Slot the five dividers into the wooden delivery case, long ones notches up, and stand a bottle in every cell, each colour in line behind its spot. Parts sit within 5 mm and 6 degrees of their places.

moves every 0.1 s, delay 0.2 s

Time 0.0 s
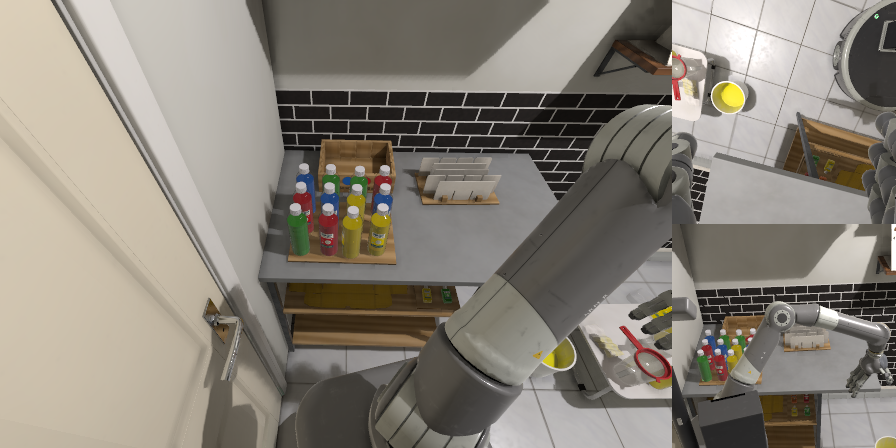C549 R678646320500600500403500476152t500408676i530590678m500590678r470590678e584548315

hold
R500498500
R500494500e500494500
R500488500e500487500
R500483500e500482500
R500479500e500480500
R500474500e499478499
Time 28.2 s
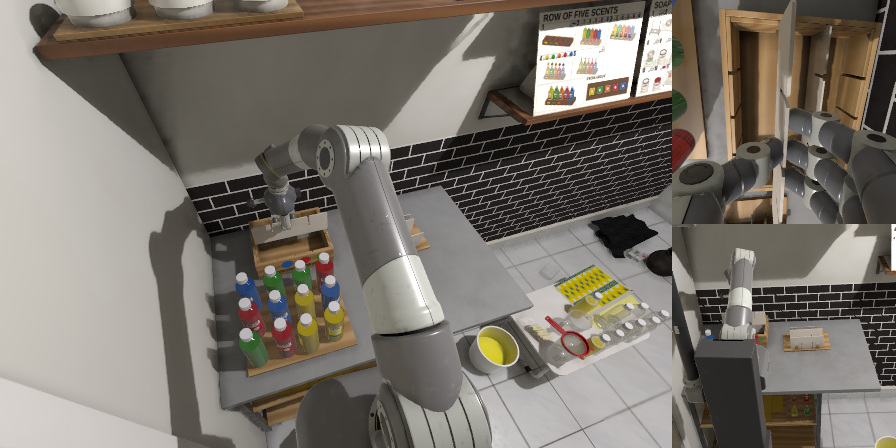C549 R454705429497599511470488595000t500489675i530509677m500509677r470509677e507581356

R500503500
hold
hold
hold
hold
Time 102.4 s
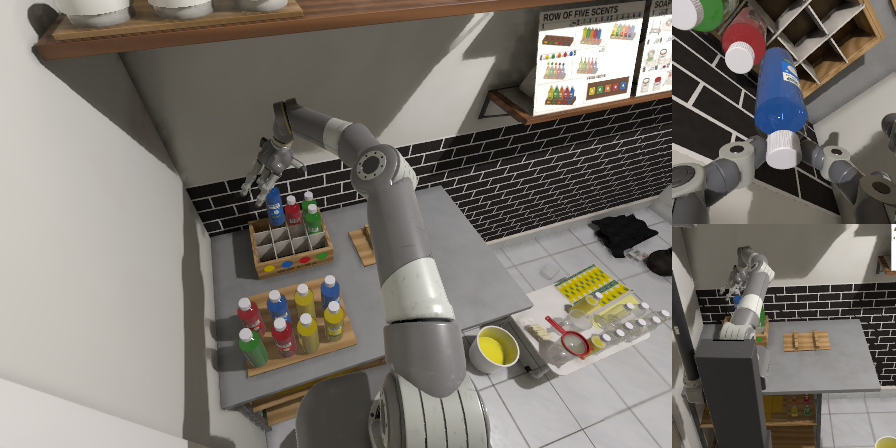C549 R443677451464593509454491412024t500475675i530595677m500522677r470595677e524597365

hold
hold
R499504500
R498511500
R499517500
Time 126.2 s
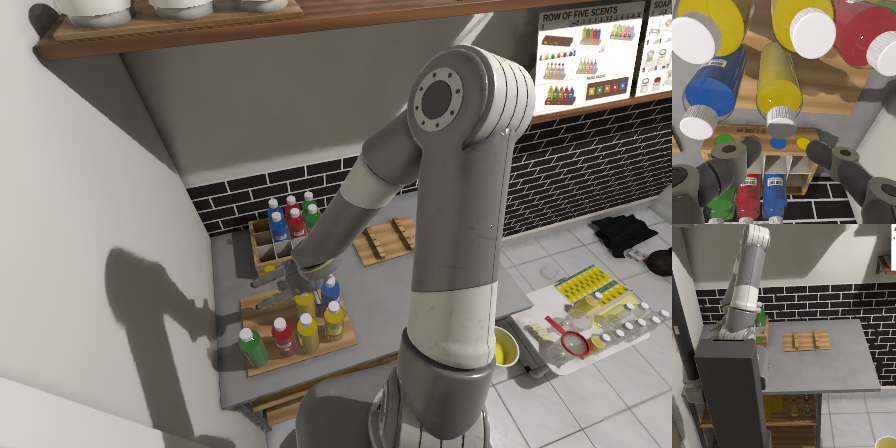C549 R477693363479593530408491462040t500467676i530625657m500531678r470624657e537542331

hold
R500509500
R500518500t500503500m500496500
R500521500t500504500m500495500
R500519500m500495500
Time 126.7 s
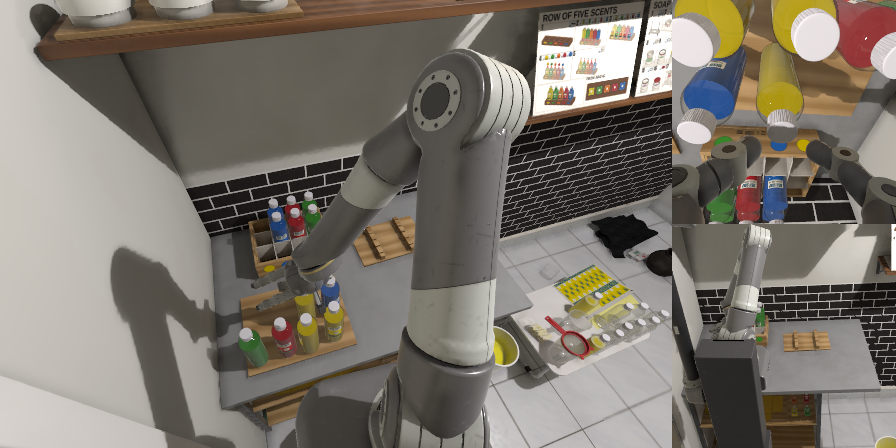C549 R477697363479593530408491462039t500468676i530625657m500530678r470624657e538546336

R500511499t500504500m500495500
Rt500504500m500495500
Rt500504500m500495500
R500500500t500504501m500500499
Rt500504499i500499501m500491497
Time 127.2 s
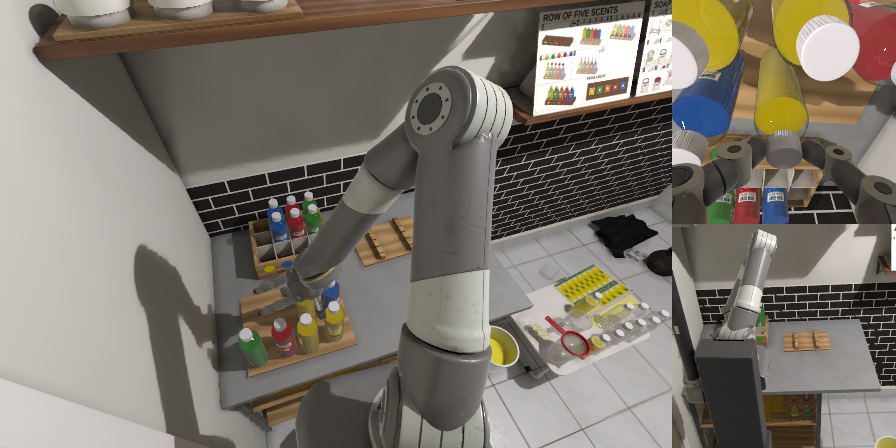C549 R477703363479593530408491462028t500473676i530625657m500524679r470624657e539552341

Rt500513495i500495505m500477491r500496503
Rt500521491i500493506m500464484r500493506
Rt500523490i500493506m500463482r500492507
Rt500524490i500492506m500463482r500492506
R500498500i500492506r500492506
R500492500i500492506r500492506
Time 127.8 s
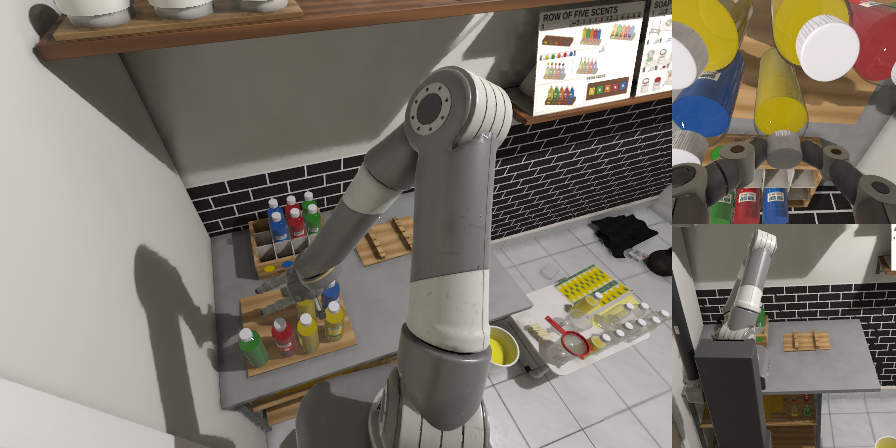C549 R477703363479593530408491462024t500475675i530618663m500522678r470618663e539552342

R499483500i500492505r500492505
R493474504500498500500i500492505r500493505
R485469508500496500500i500492505r500497502
R478473513500495500500i500492505r500497502
R474480516500495500500r500501499
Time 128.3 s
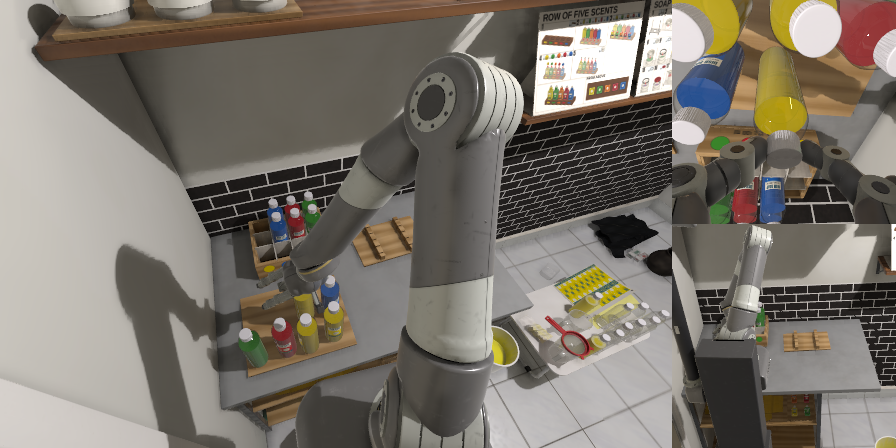C549 R475695364478593530409491460024t500475675i530606671m500522678r470607671e537545335

R474483518500494500500e489498495
R474485520500494500500e501504506
R474486522500493500500e505509513
R471487525500492501500e509515519
R468487530500491501500e513521526
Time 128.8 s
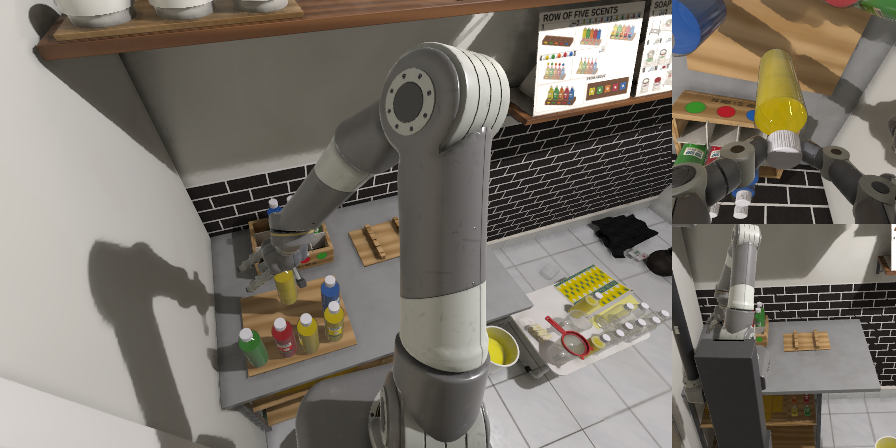C549 R459684375475593527414492449024t500475675i530599675m500522678r470603674e529541330

R468487535500490500500e512526529
R470487539501490500500e509529529
R472487541501490501500e506531528
R474487542501489501500
R477488543500489501500
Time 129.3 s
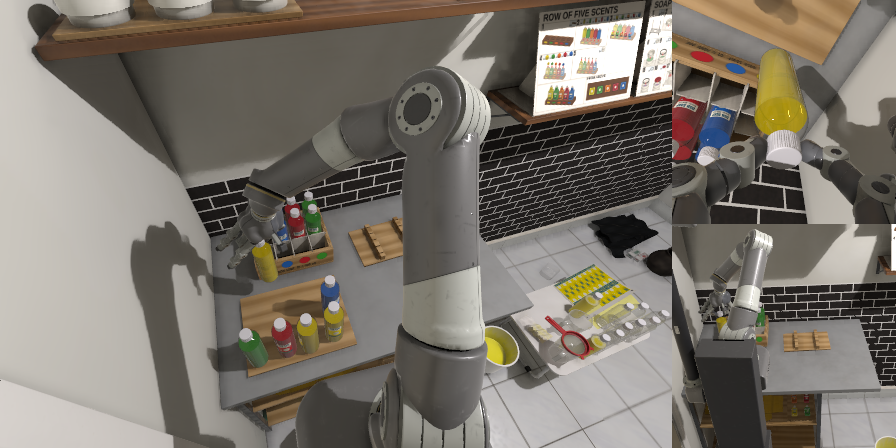C549 R441678394471593521425491435024t500475675i530599675m500522678r470603674e535556345

R481488545500490501500
R484488547501490501500
R487489548501490500500
R489491549501490500500
R492493548501491501500
